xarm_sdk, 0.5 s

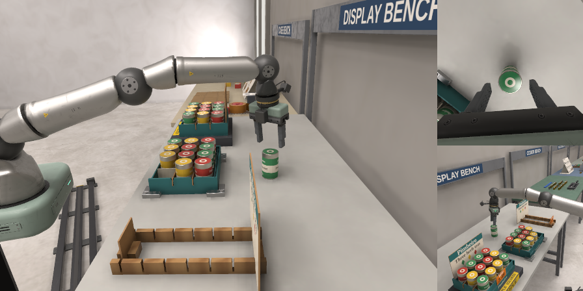R 789 -36 124, 11 7 -99, 56 -83 0, 70. Base. Camera 467 -835 449, 18 91 -36, 98 -21 -5
arm.set_servo_cartesian([789.3, -35.6, 124.4, 179.9, -7.8, 34.2])
arm.set_gripper_position(538)
base.move(0.0, 0.0, 0.0)

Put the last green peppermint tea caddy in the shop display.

arm.set_servo_cartesian([789.3, -34.7, 82.6, 179.8, -7.9, 34.2])
